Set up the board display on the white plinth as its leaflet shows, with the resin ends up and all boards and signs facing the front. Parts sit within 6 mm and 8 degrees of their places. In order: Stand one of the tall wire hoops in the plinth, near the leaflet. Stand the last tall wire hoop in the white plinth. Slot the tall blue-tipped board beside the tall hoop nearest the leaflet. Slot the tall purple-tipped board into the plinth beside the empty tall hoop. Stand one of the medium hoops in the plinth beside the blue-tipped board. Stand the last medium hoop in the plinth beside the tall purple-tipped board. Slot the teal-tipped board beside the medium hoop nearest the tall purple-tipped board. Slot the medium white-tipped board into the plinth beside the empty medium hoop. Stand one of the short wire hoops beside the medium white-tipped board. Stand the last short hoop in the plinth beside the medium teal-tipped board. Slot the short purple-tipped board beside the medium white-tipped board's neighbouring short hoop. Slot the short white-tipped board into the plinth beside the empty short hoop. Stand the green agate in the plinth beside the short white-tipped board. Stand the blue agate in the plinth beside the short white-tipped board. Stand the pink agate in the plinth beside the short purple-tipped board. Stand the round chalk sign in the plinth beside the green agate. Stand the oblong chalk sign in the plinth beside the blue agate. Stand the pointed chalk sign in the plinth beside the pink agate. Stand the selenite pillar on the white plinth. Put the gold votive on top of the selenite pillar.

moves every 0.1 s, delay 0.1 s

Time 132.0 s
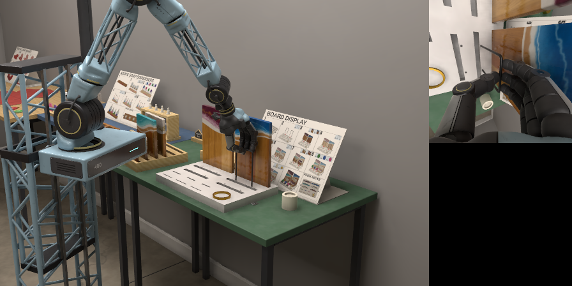C517 R530659755537588531566452557000t500487675i530510678m500510678r470510678e441507702

R500505500
R500505500
R500506500
R499505500
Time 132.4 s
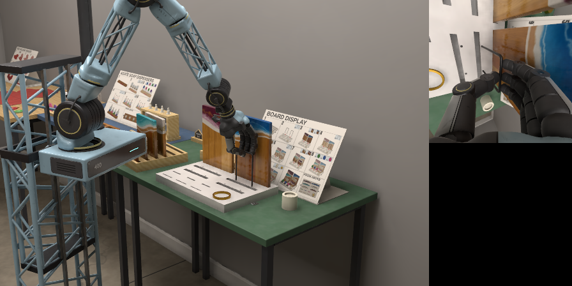C517 R530662756537588531567452557000t500487675i530510678m500510678r470510678e443508702

R499505500
R500505499
R500506500
R500505500
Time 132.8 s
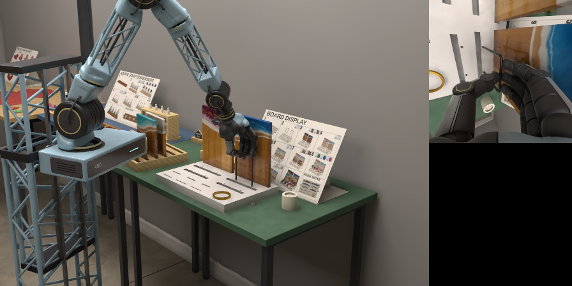C517 R530664756537588531566452557000t500487675i530510678m500510678r470510678e445510701

R500503500
R500500500
R500499500
hold
hold
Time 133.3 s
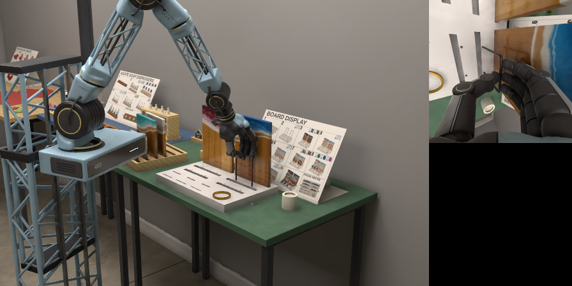C517 R530665756537588531566452557000t500487675i530511678m500510678r470510678e446510701

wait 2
Rt500512494i500493497m500493497r500493497
R500499499t500503499i500498500m500498500r500498500
Rt500499500i500501500m500501500r500501500
hold
Rt500500499i500501499m500501499r500501499
